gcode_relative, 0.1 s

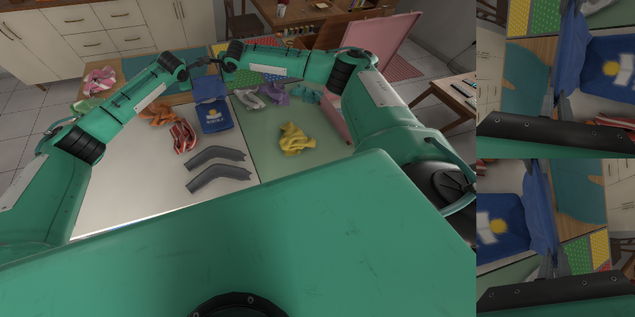R 821 -156 1009, 64 18 -75, 77 -3 64, 8. L 823 -14 1008, 62 -23 -75, -76 3 -64, 8. Base. Head -18 62. Camera 119 -21 1497, 44 -14 -88, -30 -95 0

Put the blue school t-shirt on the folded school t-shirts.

T1 G91 G1 X-8.2 Y0.1 Z-4.3 A0.1 B-0.4 C0.0 S5.0
T2 G91 G1 X-8.3 Y-0.2 Z-4.1 A-0.1 B-0.5 C0.0 S4.6
